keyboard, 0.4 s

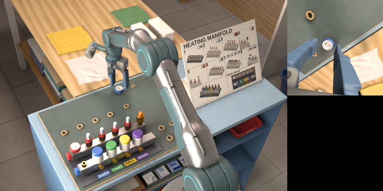R -76 1113 1194, 0 100 0, -91 1 41, 49. Base. Camera 1172, 4 70 71, 100 -5 0

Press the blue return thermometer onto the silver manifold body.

> d1 f25 s1
